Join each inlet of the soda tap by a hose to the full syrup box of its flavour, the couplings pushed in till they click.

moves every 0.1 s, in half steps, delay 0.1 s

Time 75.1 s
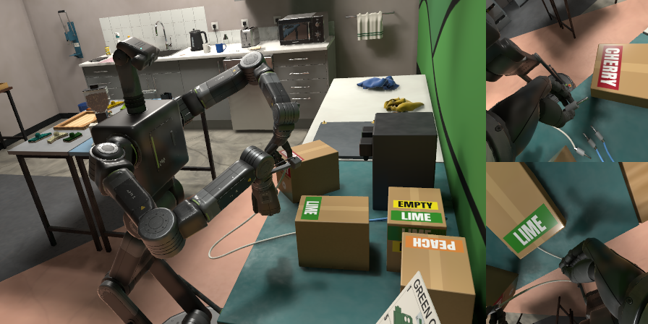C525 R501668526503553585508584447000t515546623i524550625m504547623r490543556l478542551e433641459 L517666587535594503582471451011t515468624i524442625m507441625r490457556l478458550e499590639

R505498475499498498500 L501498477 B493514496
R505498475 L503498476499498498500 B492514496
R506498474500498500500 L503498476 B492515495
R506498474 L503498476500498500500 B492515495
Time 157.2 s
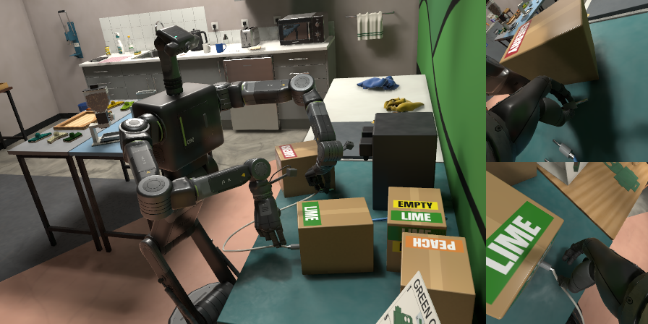C525 R503690516520594528496530405032t515523624i524571625m507570625r490540566l478540559e421636498 L552702599514599497550490414012t515466624i524439625m506440625r490457556l478458551e542615642

R475400481e477450484 L547430511474514491500
R473404482 L547430511475514488500
R474412484 L546430510474514487500
R478422486 L545432513475516488500
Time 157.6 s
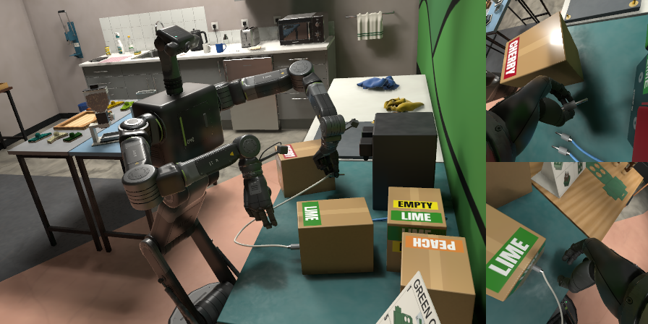C525 R498670512520594528496530405032t515523624i524571625m507570625r490540566l479539559e416626494 L562687600520595477540470413012t515467624i523440625m506440625r490457556l478458551e543605657

R482434488 L546436517475518488500
R486450490 L545446523473518489500
R492472496 L543466534473520492500
L540488548473522497500
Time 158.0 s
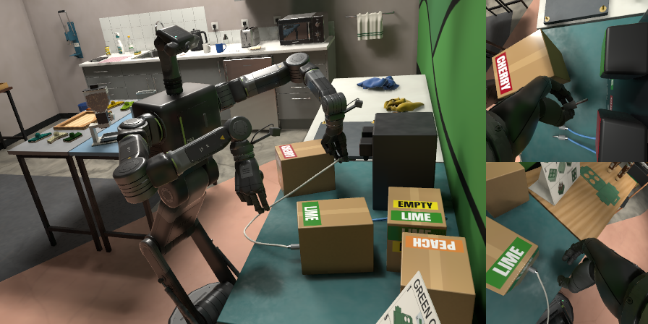C525 R494656509520594528496530405032t515523624i524571625m507570625r490540566l479539559e413620493 L572674603523587456526451417012t515467624i523440625m506440625r490457556l478458551e542601672

L537504557474524501500
L533516562475524503500e476528582
L530526562474522501500e475530573
L529536556473520497500e473532567
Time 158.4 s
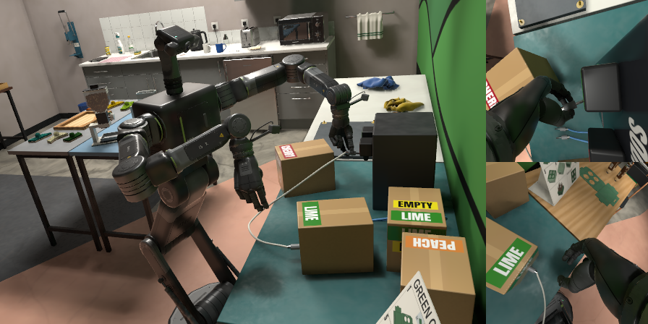C525 R494655509520594528496530405032t515523624i524571625m507570625r490540566l479539559e413620493 L580674613514577438512436424012t515467624i523440625m506440625r490457556l478458551e538606689

L522554538474518494500
L515572526476514490500
L510580515478510489500
L508580509478508486500
